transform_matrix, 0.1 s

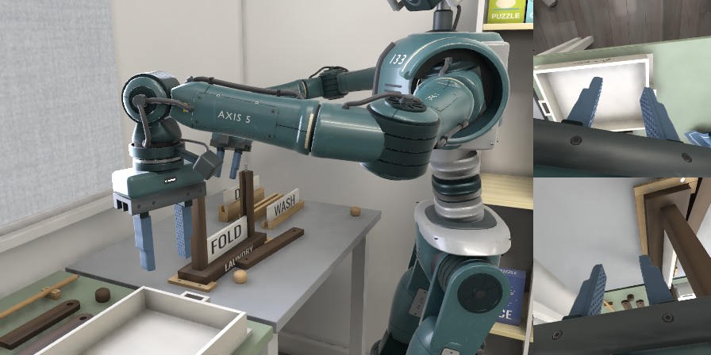R 544 -266 181, 15 39 -91, -93 36 0, 40. L 469 514 279, -1 1 -100, 65 76 0, 45. Base. Camera 257 1141 560, 12 -96 -26, -99 -12 -2
right matrix: -0.325 -0.934 0.146 0.544 -0.847 0.356 0.394 -0.266 -0.420 0.005 -0.907 0.181; gripper: 0.040
left matrix: -0.761 0.648 -0.011 0.469 0.648 0.761 0.009 0.514 0.014 -0.001 -1.000 0.279; gripper: 0.045
base: 0.000 0.000 0.000

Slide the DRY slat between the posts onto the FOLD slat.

right matrix: -0.326 -0.934 0.147 0.548 -0.848 0.357 0.391 -0.324 -0.418 0.003 -0.909 0.161
left matrix: -0.761 0.648 -0.012 0.469 0.648 0.761 0.009 0.514 0.015 -0.001 -1.000 0.279
